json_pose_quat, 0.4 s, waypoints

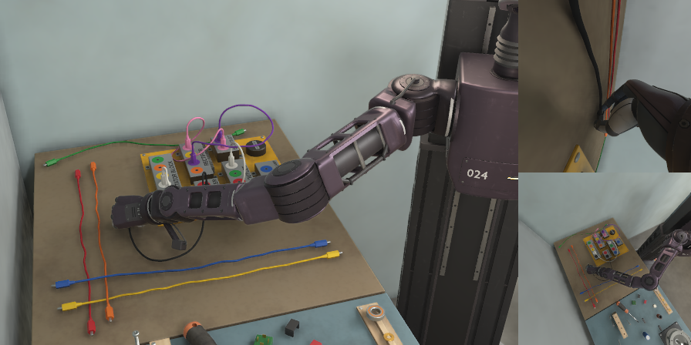R 196 -711 5, -69 -38 -61, 46 -89 3, 9, tips 11 24 104, 12 55 106, 6 37 63, -9 34 56, -18 33 50. Base. Camera 1180 -175 829, -81 -21 -55, -24 97 -1
{"arm": {"position": [0.196, -0.711, 0.005], "rotation": [0.117, 0.873, 0.208, -0.424], "gripper": 0.009, "thumb": [0.011, 0.024, 0.104], "index": [0.012, 0.055, 0.106], "middle": [0.006, 0.037, 0.063], "ring": [-0.009, 0.034, 0.056], "little": [-0.018, 0.033, 0.050]}, "base": [0.000, 0.000, 0.000]}

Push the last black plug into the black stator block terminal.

{"arm": {"position": [0.196, -0.711, 0.003], "rotation": [0.116, 0.874, 0.208, -0.424], "gripper": 0.000, "thumb": [0.012, 0.032, 0.104], "index": [0.014, 0.044, 0.105], "middle": [0.005, 0.037, 0.063]}}
